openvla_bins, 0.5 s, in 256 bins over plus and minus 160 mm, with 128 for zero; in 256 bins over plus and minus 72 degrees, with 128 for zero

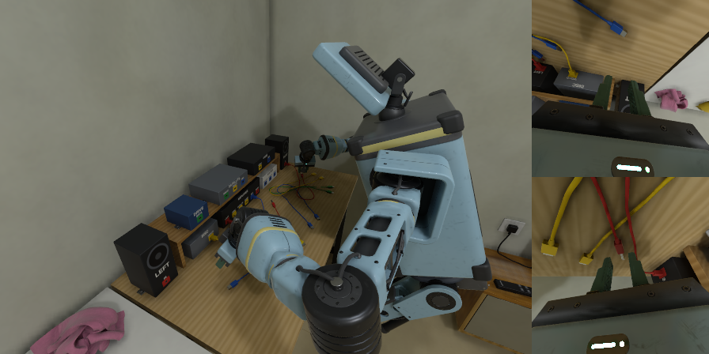R 217 -38 1435, 2 51 86, -100 1 1, 28. L -125 246 725, -44 65 62, -46 43 -78, 29. Base. Camera 706, -1 -88 -48

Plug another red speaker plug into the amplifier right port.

128 144 138 127 130 129 64 128 128 128 128 128 128 67 128 128 128
